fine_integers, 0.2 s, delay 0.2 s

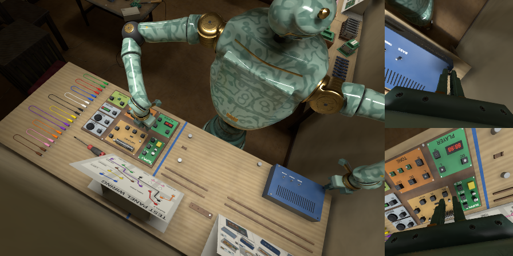R 396 -320 133, 0 0 -100, 0 100 0, 18. L 112 557 112, 1 0 -100, -47 88 0, 8. Base. Camera 679 48 1034, -41 -18 -89, -57 82 10
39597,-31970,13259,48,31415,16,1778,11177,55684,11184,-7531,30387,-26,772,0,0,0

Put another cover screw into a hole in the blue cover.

39620,-31983,13240,46,31418,18,1779,11096,55549,10909,-7538,30439,89,0,-1,1,1
